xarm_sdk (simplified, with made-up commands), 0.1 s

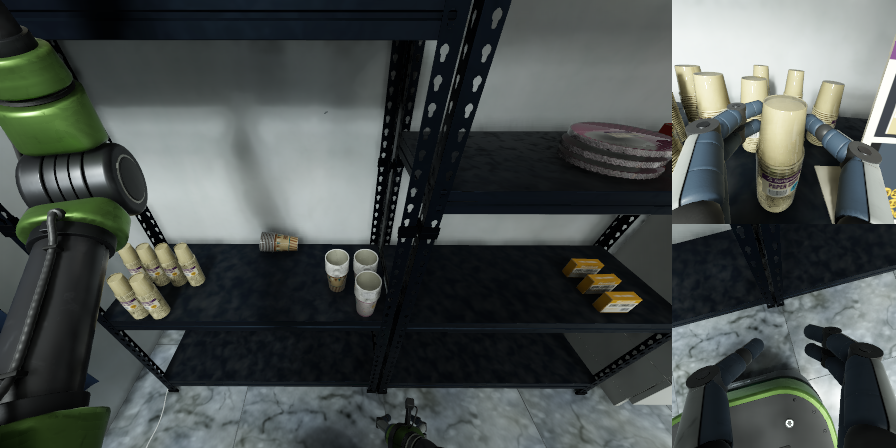R 332 -172 432, 52 -12 -84, -18 -98 3, 44, tips 0 -31 145, 12 30 146, -12 31 146. L 605 250 1445, 100 1 0, 1 -100 0, 44, tips 0 30 145, 12 -30 147, -12 -32 146. Base. Head 0 38. Camera 118 0 1277, 79 0 -62, 0 -100 0
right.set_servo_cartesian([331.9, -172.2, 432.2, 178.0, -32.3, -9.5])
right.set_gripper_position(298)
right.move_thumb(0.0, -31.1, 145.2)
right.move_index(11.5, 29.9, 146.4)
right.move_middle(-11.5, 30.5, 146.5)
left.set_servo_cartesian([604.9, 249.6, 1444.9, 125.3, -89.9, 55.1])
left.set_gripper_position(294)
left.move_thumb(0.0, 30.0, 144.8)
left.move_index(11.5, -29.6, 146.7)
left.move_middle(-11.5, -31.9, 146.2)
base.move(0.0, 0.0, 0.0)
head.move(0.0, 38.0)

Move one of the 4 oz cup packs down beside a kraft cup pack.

right.set_servo_cartesian([331.8, -172.2, 432.2, 178.0, -32.3, -9.5])
right.set_gripper_position(299)
right.move_thumb(0.0, -31.3, 145.2)
right.move_index(11.5, 29.2, 146.4)
right.move_middle(-11.5, 30.7, 146.4)
left.set_servo_cartesian([602.4, 250.2, 1455.0, 108.1, -89.9, 72.3])
left.set_gripper_position(194)
left.move_thumb(0.0, 14.8, 140.6)
left.move_index(11.5, -17.6, 143.7)
left.move_middle(-11.5, -18.0, 143.3)
